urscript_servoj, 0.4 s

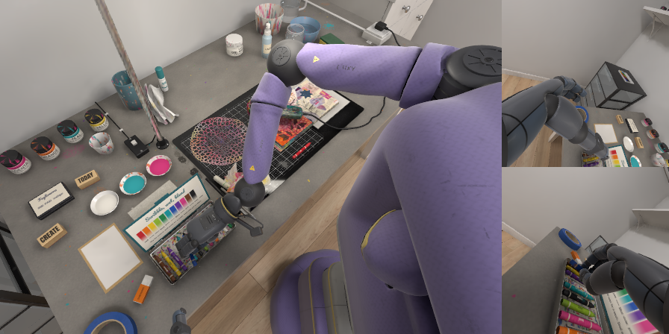R joints 83 34 -124 100 -20 -39 112, 528 -106 48, 35 18 -92, 77 50 39, 2, tips 24 51 96, 26 69 107, 7 69 107. L joints 32 -6 -21 132 -11 -101 97, 514 96 328, 59 -67 -45, -62 -73 28, 83, tips 17 11 104, 26 -92 107, 7 -92 107. Torso joints 343. Camera 405 68 713, -1 -53 -85, -100 -1 2
servoj([1.4480, 0.5959, -2.1690, 1.7472, -0.3456, -0.6757, 1.9486]) # right
rq_move(249) # right
set_thumb([0.024, 0.051, 0.096]) # right
set_index([0.026, 0.069, 0.107]) # right
set_middle([0.007, 0.069, 0.107]) # right
servoj([0.5521, -0.1037, -0.3717, 2.2972, -0.1892, -1.7650, 1.6861]) # left
rq_move(0) # left
set_thumb([0.017, 0.011, 0.104]) # left
set_index([0.026, -0.092, 0.107]) # left
set_middle([0.007, -0.092, 0.107]) # left
set_torso([0.343])

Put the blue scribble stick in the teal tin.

servoj([1.4404, 0.6147, -2.1114, 1.5696, -0.4656, -0.2625, 1.9735]) # right
rq_move(255) # right
set_thumb([0.024, 0.054, 0.095]) # right
set_index([0.026, 0.065, 0.106]) # right
set_middle([0.007, 0.065, 0.106]) # right
